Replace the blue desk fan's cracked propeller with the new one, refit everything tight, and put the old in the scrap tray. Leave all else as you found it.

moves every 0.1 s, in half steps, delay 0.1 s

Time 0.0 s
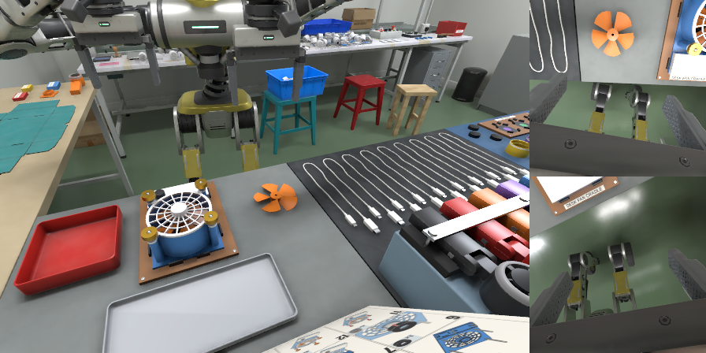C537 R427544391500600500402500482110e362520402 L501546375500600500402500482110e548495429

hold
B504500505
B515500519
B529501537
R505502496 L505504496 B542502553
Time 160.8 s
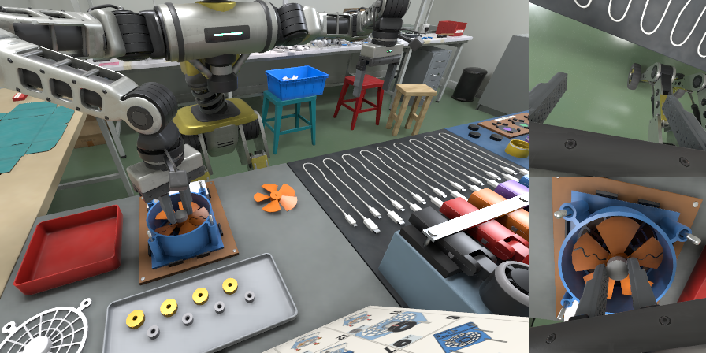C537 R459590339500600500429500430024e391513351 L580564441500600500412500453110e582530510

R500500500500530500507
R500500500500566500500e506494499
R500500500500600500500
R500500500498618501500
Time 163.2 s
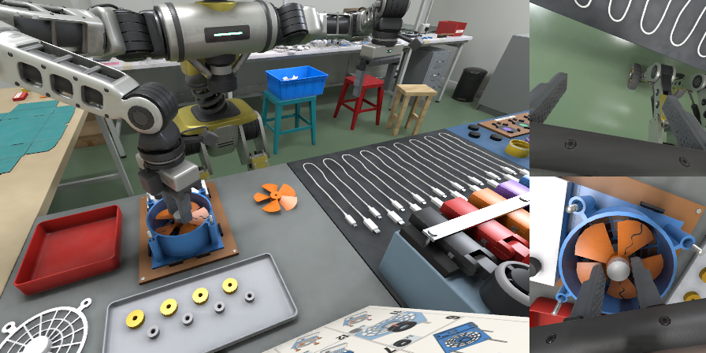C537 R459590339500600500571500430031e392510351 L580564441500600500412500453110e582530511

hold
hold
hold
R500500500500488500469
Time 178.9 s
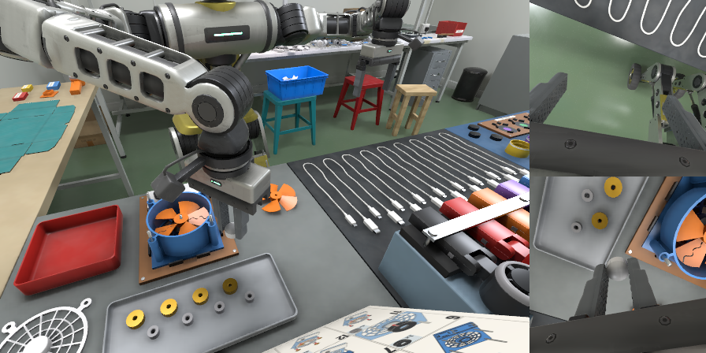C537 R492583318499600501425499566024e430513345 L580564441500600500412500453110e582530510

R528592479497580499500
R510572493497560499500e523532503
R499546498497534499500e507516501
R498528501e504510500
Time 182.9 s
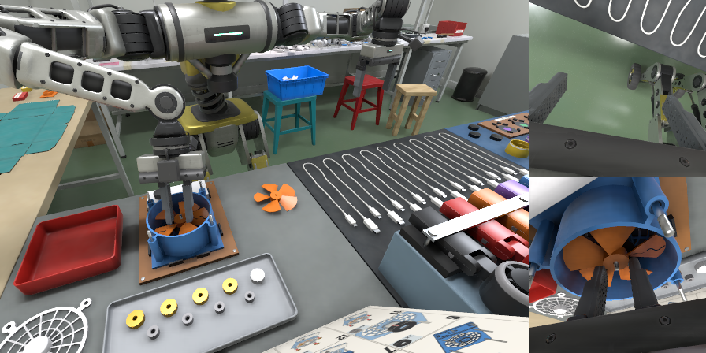C537 R459591337505590458599500512025e391513351 L580564441500600500412500453110e582530511

R500498500
R500478500
R502450499
R508424499500496500500
R519408498501490502500
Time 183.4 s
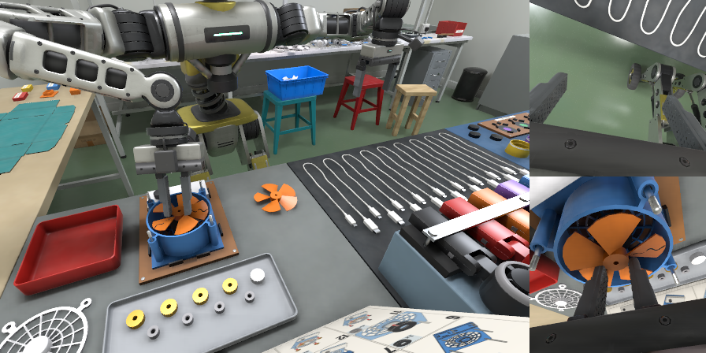C537 R459584337505590458599500512025e389511352 L580564441500600500412500453110e582530510

R551418497501486502500
R587440494500484500500
R610466492500484500500e597466476
R617484491502486499500e606476478
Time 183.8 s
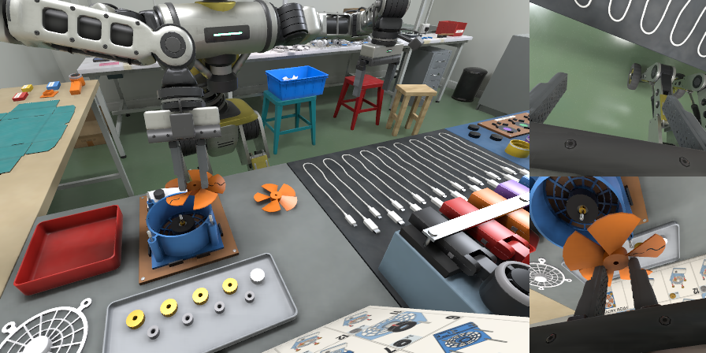C537 R473569336509591458598500522025e395504351 L580564441500600500412500453110e582530510

R619498490500486500500e608490482
R619512492499484498500e606504487
R615528492499484498500e602518493
R610544492499484498500e598530498
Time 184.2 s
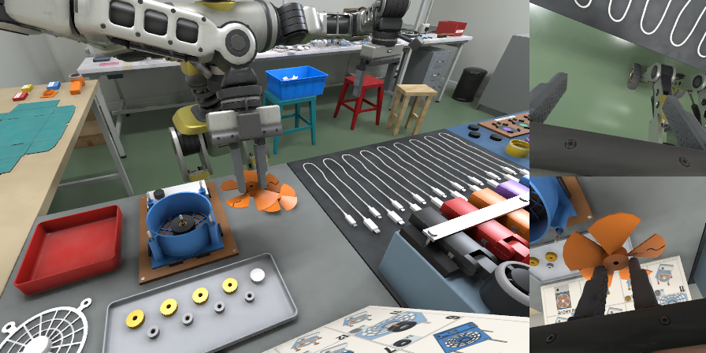C537 R498569334513591460594501533025e419501347 L580564441500600500412500453110e582530510

R598564493499484498500e588542500
R583580493499484498500
R560594493499484498500
R540600495499484498500
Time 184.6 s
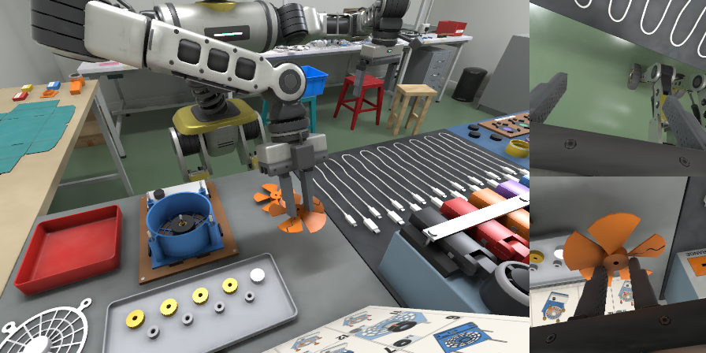C537 R518583333518591462590500543025e438509347 L580564441500600500412500453110e582530510

R521586497499484498500
R508564499499486498500
R502540499500486500500
R500524500500486500500
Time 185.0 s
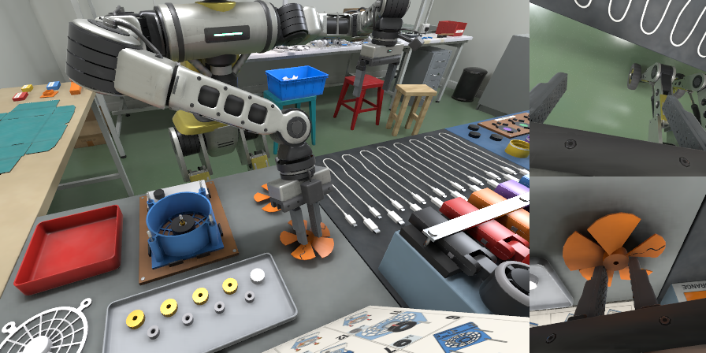C537 R522600332522591464585500553025e444520347 L580564441500600500412500453110e582530510

R499512498500490500500
hold
hold
R498504501500500500514
R498504501500500500510
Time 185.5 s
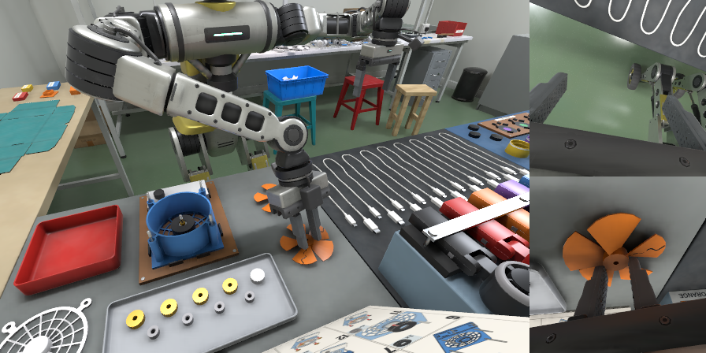C537 R523601332525591466581500558025e443522347 L580564441500600500412500453110e582530510

hold
hold
hold
hold
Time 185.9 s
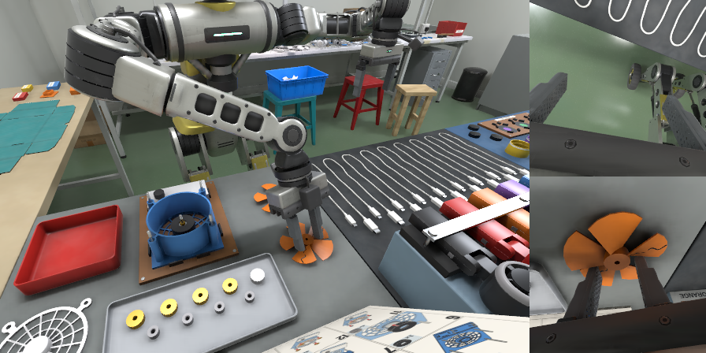C537 R522601332525590466582500558039e443522347 L580564441500600500412500453110e582530510

R501500502
R499486503
R497466508e496474500
R485460531e491462500
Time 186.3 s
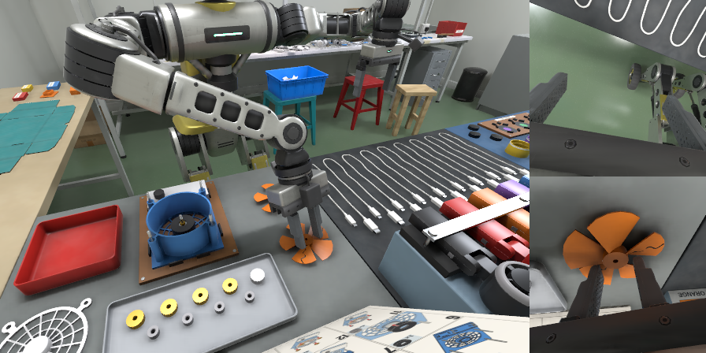C537 R522600333525591466581500558035e443522347 L580564441500600500412500453110e582530510

R473468561498502501500e487464499
R465480582500504500500
R461488592500504500500
R460498595501504502500
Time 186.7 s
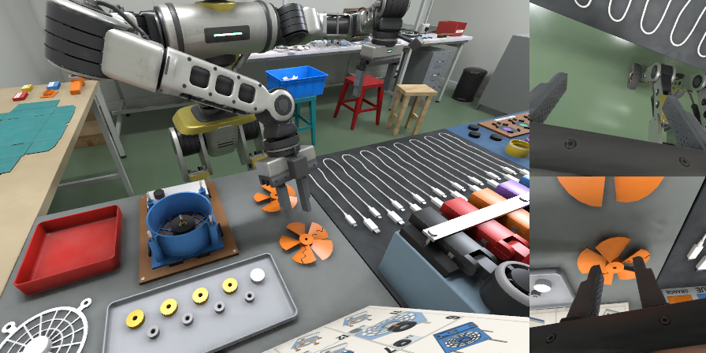C537 R516593346524590465582500557035e440515347 L580564441500600500412500453110e582530510

R462502590501504502500
R469508573
R477512552500502500500e515502504
R488510527500502500500
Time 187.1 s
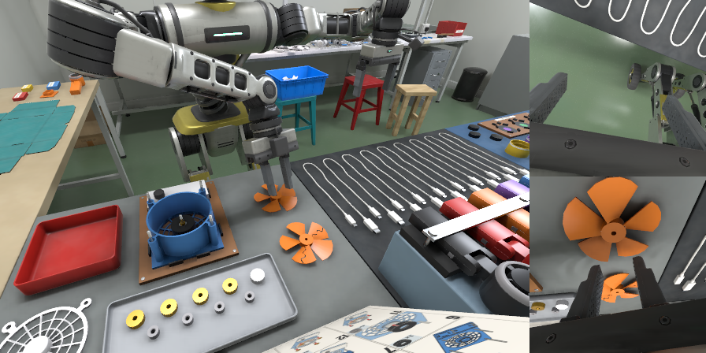C537 R509595365523590464584500555035e442514347 L580564441500600500412500453110e582530510

hold
R501502502
hold
R500500500
hold
R500504500
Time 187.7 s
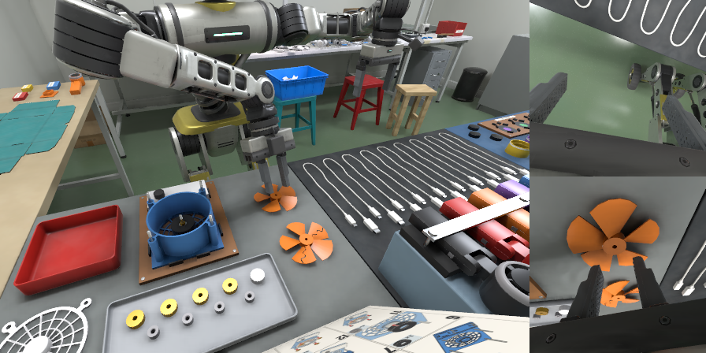C537 R508595366523591464584500554035e443514348 L580564441500600500412500453110e582530510

R502514499
R502524499
R502530499
R500526500
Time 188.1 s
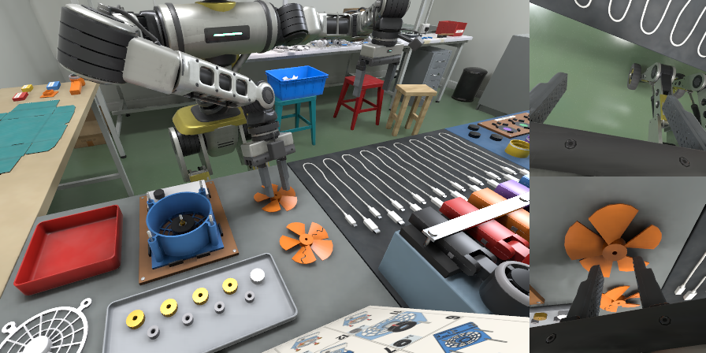C537 R508600366523591464584500554035e444518348 L580564441500600500412500453110e582530510

R500514500
R500504500
hold
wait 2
R500500500500500500465
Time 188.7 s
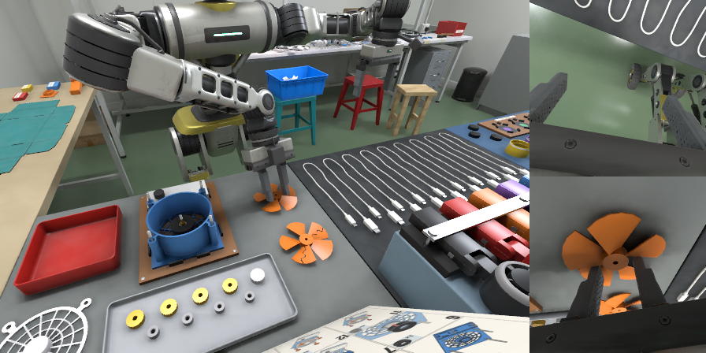C537 R508601366523591464584500554035e444519348 L580564441500600500412500453110e582530510

hold
hold
hold
R500490500
R497464499
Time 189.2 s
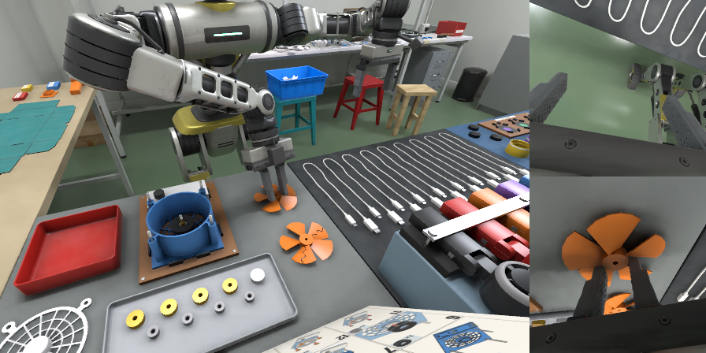C537 R508601366523591464584500554026e444519348 L580564441500600500412500453110e582530510

R490434493e478452499
R476408485e453434497
R457400473e427432498
R434412462
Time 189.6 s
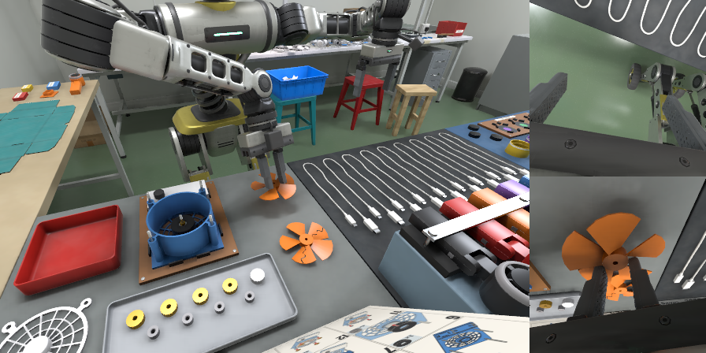C537 R506589364523590464584500554026e438510347 L580564441500600500412500453110e582530510

R417434452
R404456442
R398476439501502502500
R395492438e364514529
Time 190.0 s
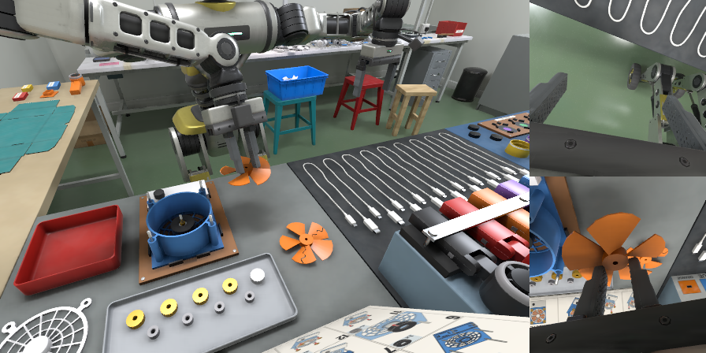C537 R489573355524590464584499554026e413502347 L580564441500600500412500453110e582530510

R398506439e372524538
R401526441e386540543
R417544452e410546539
R448552468e451536522
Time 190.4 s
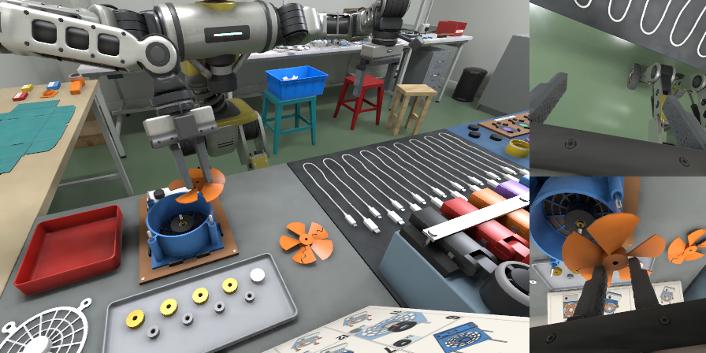C537 R467575342523591465584500554026e385508355 L580564441500600500412500453110e582530511

R476544487
R494524496
hold
hold
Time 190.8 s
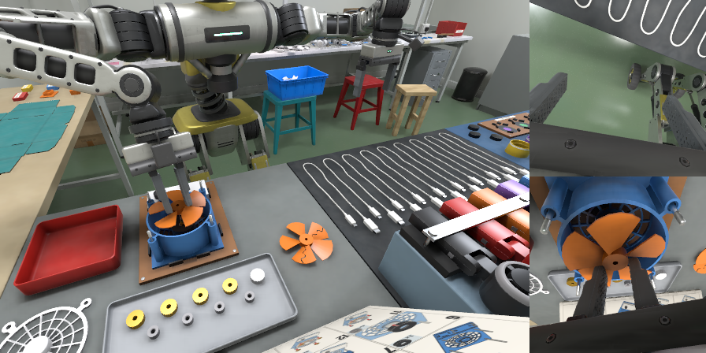C537 R460583338523591464584500554026e378514358 L580564441500600500412500453110e582530511

R502502499
R502506499
R500516500
R500524500
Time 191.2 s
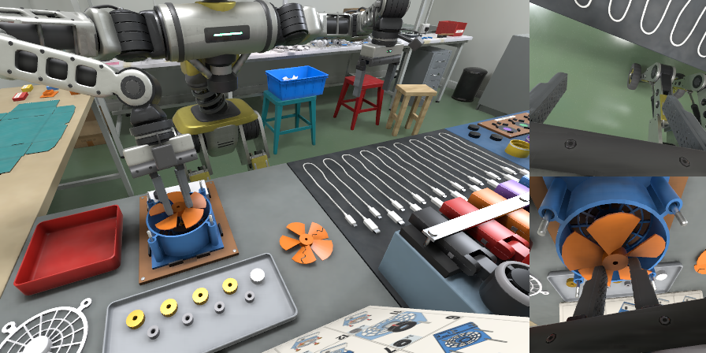C537 R460584337523591464584500554026e379514358 L580564441500600500412500453110e582530511

R499526498
R500526500
R500522500e503518497
R500516500e499518498
